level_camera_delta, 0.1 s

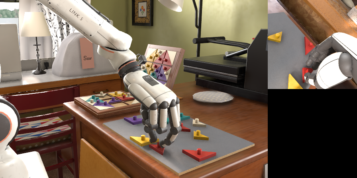R 70 325 732, 2 100 -2, 79 -3 -61, 18, tips 21 47 177, 33 87 178, 9 86 178, -14 57 94, -31 55 85. Camera 371, 0 24 97, 100 0 0

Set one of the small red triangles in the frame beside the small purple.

R500506501500500500492t500504500i500495500m500495500r500500499l500500500
